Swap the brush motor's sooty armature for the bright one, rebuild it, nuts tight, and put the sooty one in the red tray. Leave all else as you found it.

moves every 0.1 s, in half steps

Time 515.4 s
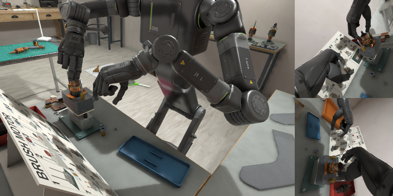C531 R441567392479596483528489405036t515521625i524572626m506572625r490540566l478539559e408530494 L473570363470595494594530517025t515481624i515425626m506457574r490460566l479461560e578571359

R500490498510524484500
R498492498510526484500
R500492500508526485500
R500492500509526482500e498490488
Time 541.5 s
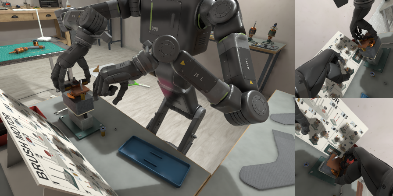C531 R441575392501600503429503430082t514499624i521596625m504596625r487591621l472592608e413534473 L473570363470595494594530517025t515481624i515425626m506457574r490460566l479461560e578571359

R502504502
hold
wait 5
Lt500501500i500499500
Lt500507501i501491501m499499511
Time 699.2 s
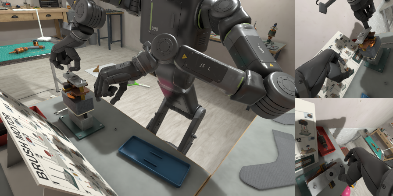C531 R432566401500600500403500524012t517527606i517566607m507543574r490540566l478539559e420491459 L473571363470595494594531517015t515474624i515432625m507456574r490460566l479461560e583552347

R500470502e503478508
R501482504e501492504
Re500498502
hold
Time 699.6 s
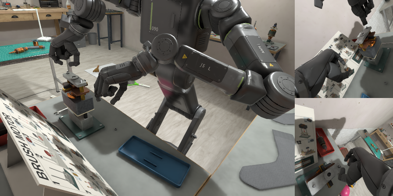C531 R432563401500600500403500524012t517527606i517566607m507543574r490540566l478539559e420489460 L473571363470595494594531517015t515474624i515432625m507456574r490460566l479461560e583552347

hold
R500498502
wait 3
Lt500504501i500494501
Lt500516502i499482502
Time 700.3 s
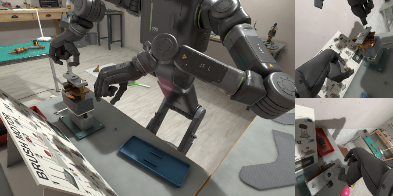C531 R432563401500600500403500524012t517527606i517566607m507543574r490540566l478539559e420489460 L473571363470595494594531517016t515475624i515431625m507456574r490460566l479461560e583552347

Lt500528501i500471500
Lt500532498i500470497
Lt500524497i501480497
Li501490498
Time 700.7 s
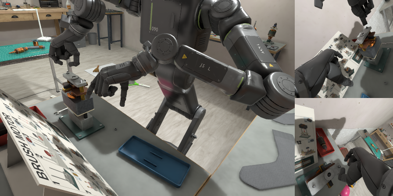C531 R432563401500600500403500524012t517527606i517566607m507543574r490540566l478539559e420489460 L473571363470595494594531517066t515508624i515397624m507456574r490460566l479461560e583552347

hold
hold
R497494507500488500500t500497500i500503500 L502518514501488496500t501498501i500503501
R492490511500474500500t499491501i499509500 L502544526505474491500t501492502i500508502
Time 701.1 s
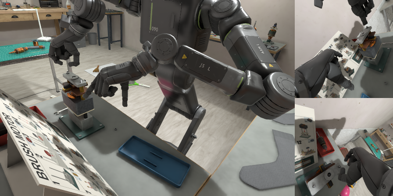C531 R431562401500600500402500522013t517527606i517567607m507543574r490540566l478539559e420489460 L473572363471595494593530519072t515512623i515395624m507456574r490460566l479461560e583552347

R483482519500454500500t498487503i498513503m500500501 L503574542510460486500t501487501i500511501
R478478526500440500500t498489503i498511503 L502592550511448482500t500487500i500512500
R476476528500430500500e471486596 L505604556511440480500t500491500i500511494
R476476530498426500500e473492608 L505610558511436480500i500513486
